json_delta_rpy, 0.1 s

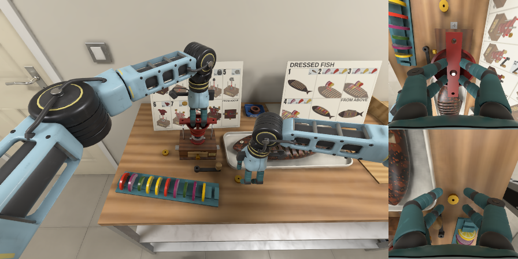R 404 -184 52, 0 0 -100, -100 -2 0, 36, tips 19 -26 131, 19 26 131, -19 26 131, -19 -27 132. L 555 -15 166, 0 0 -100, 100 2 0, 16, tips 18 17 131, 19 -16 130, -19 -16 130, -19 16 130. Base. Head 0 46. Camera 136 -2 554, 69 0 -72, 0 -100 0

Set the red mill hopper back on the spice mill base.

{"left": {"position": {"x": -0.2, "y": -0.2, "z": -5.1}, "grip": 0.01}}
